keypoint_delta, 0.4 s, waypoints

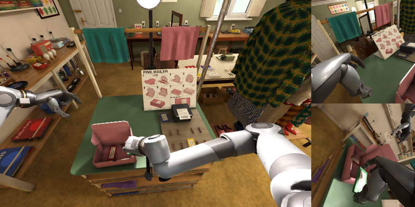R -93 544 252, 4 95 31, -96 -6 29, 49, tips 16 3 123, 28 90 124, 6 45 63, -13 42 57. L -387 381 377, 36 93 7, -17 14 -98, 40, tips 17 -7 124, 27 -85 125, 6 -44 75, -13 -40 67. Base. Head -6 43. Camera 1454, 0 68 73, 100 0 0

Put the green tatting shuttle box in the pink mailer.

R404511490477497518503499493t503513500i499486500m500500500r500501500 L500500500500500504499501495t501500500i500499500m500500500r500500500 B500500500 E501500
